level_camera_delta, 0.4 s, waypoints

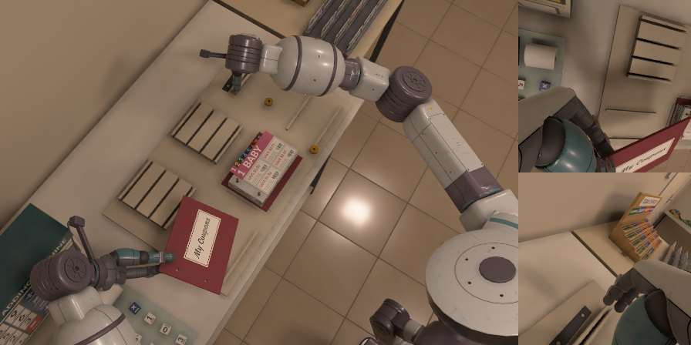R 64 1282 906, 1 100 -1, 25 1 97, 99, tips 22 -1 153, 30 118 155, 6 118 155. L -104 1170 314, 94 24 24, 26 -96 -6, 0, tips 21 -49 153, 29 -68 154, 5 -67 154. Base. Camera 1386, 8 91 41, 100 -9 0

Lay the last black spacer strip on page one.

R472528535502527501499t500500500i500500500m500500500 L500500500500500500500t501478492i500515494m501507496 B500500500
